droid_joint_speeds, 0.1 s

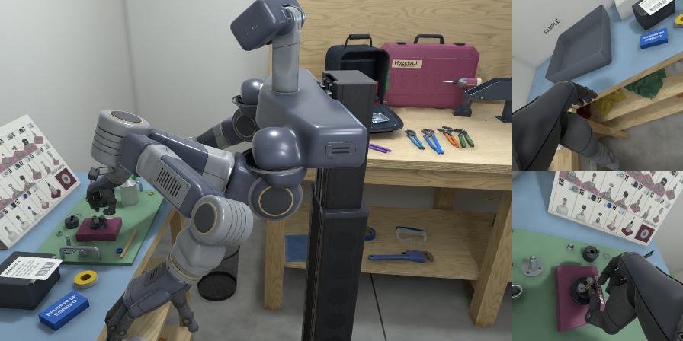R joints 34 60 -75 100 24 -101 85, 534 -160 72, 5 9 -99, 82 -58 -1, 11, tips 18 29 106, 18 65 107, 6 43 73, -9 40 64, -22 41 56. L joints -1 110 84 125 -79 -104 -122, 296 407 183, 0 0 -100, -100 0 0, 96, tips 15 12 123, 21 -106 124, 4 -106 125, -13 -107 122, -28 -104 102. Torso joints 560. Base. Camera 180 924 699, -8 -90 -42, -100 9 1

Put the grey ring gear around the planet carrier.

[-0.05, 0.10, 0.13, 0.04, 0.09, -0.14, -0.04, 0.89, 0.000, 0.000, 0.000, 0.000, 0.000, 0.000, 0.000, 0.000, 0.000, 0.000, -0.011, -0.004, 0.000, 0.000, 0.000, 0.00, 0.00, 0.00, 0.00, 0.00, 0.00, 0.00, 0.00, 0.000, 0.000, 0.000, 0.000, 0.000, 0.000, 0.000, 0.000, 0.000, 0.000, 0.000, 0.000, 0.000, 0.000, 0.000, 0.000, 0.000, 0.000, 0.00]
